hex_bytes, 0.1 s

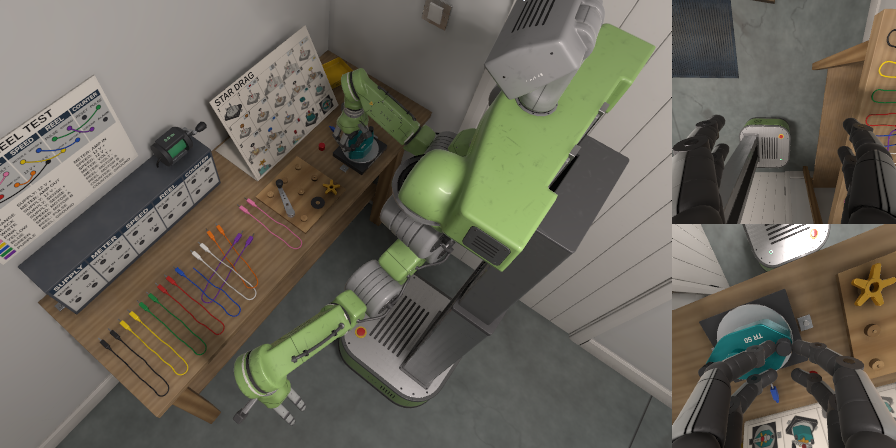R 100 1226 946, 0 100 0, -83 0 -56, 17, tips 19 -16 147, 18 17 146, -18 16 147, -18 -16 147. L -94 1119 166, 0 100 1, -79 -1 62, 126, tips 18 74 147, 18 -74 147, -18 -74 147, -18 74 147. Base. Camera 1309, 4 88 47, 100 -4 0

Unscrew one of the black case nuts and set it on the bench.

7FE7F78008087F6881E7D8007E48018007EB8008007E780080080C800800800800800800800000800800800800800800800800800800800800800800800
